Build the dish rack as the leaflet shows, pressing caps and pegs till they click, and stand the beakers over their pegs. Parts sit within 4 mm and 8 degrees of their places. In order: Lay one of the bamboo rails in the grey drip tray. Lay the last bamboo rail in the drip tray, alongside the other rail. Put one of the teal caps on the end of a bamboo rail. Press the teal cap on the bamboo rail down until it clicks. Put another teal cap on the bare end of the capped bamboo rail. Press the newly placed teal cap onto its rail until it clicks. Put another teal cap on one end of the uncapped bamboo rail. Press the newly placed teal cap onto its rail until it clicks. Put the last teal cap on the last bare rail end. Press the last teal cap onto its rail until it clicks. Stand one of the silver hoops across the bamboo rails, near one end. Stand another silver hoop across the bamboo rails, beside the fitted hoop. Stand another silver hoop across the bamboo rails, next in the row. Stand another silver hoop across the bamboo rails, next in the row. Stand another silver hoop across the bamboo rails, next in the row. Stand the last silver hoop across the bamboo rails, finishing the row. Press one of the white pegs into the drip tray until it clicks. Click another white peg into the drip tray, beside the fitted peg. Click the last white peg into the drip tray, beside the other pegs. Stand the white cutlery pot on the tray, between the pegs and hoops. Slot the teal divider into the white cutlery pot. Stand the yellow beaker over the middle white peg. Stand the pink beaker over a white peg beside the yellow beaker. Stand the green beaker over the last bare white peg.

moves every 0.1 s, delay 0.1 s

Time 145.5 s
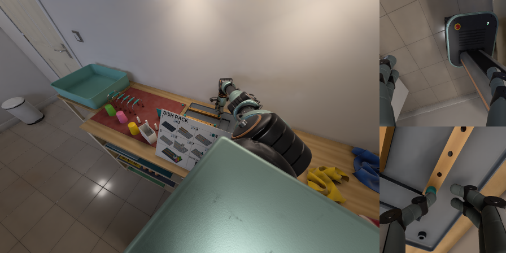C551 R553671424500600500488500599020t500482644i512519647m488519647e553591349 L440684197506600500575495566126t500575645i512426647m488426647e487608140 E450551

Rt500497502
Rt500496502
R500507500
R500502500
R500496498t500495503
R501495493
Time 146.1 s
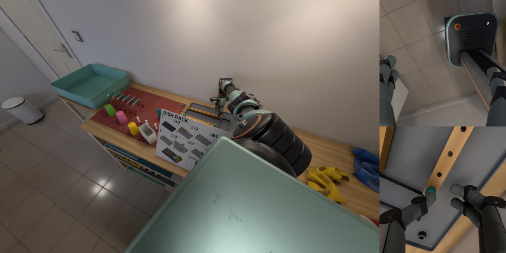C551 R553671424500600500488500599020t500481645i512519647m488519647e554591348 L440684197506600500575496566126t500575645i512426647m488426647e487608139 E450551

R502496486
R502500483t500501499
R501504486t500503499
R500508492
R500510498t500502499
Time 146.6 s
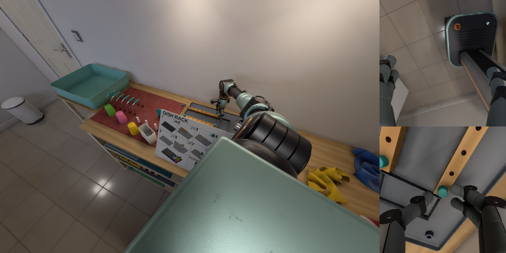C551 R554671418500600500488500599024t500478646i512519647m488519647e565592342 L439684196506600500575496566126t500575645i512426647m488426647e487608139 E450551

hold
hold
R500499498
hold
Rt500504500i500495500m500495500
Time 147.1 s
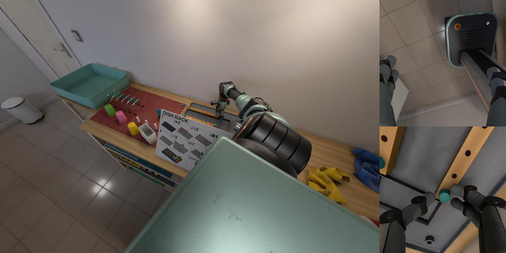C551 R554674417500600500488500599021t500480645i512519647m488519647e564593342 L439684196506600499575496566126t500575645i512426647m488426647e487608138 E450551

Rt500505500m500494500
Rt500505500i500495500
Rt500505500i500494500m500494500
Rt500505500i500494500m500494500
Rt500505500i500499500m500494500
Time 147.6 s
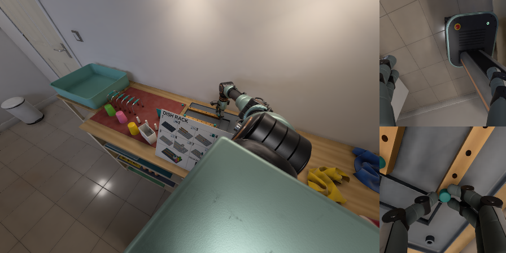C551 R554674417500600500488500599012t500485645i512515647m488514647e564593342 L439684196506600499575496566126t500575645i512426647m488426647e487608138 E450551

Rt500501499i500498499m500498499
Rt500502498i500497498m500498498
hold
Rt500502499
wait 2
R500496499
R499493499
